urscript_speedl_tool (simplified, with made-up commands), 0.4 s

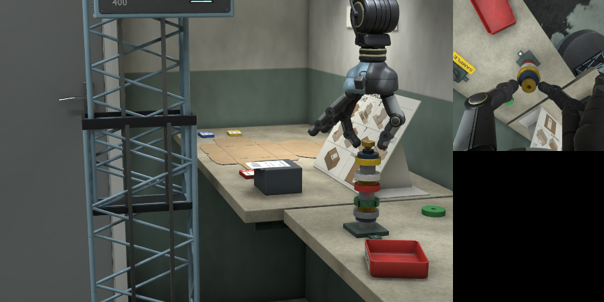R 321 291 1523, -1 100 0, -86 -1 51, 39, tips 0 -32 176, 30 124 157, 0 30 178, -30 122 159. Base. Camera 511, 0 20 98, 100 1 0

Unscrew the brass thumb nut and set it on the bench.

speedl(in_tool([0.001, 0.000, 0.000, 0.00, 0.00, 0.01]), a=5)
rq_move(195)
set_thumb([0.000, 0.007, 0.000])
set_index([0.000, 0.000, 0.000])
set_middle([0.000, -0.005, 0.000])
set_ring([0.000, -0.001, 0.004])
set_base([0.000, 0.000, 0.000])
